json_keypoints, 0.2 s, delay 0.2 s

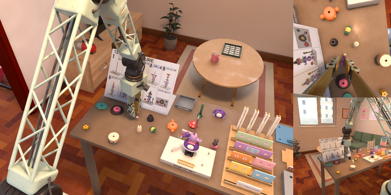R 694 -34 56, 1 0 -100, -95 30 -1, 22. Camera -125 -415 956, 70 27 -66, 38 -92 3
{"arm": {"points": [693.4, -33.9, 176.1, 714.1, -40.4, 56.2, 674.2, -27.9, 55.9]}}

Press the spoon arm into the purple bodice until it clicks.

{"arm": {"points": [681.6, -121.0, 224.7, 698.6, -127.7, 104.7, 664.3, -114.4, 104.7]}}
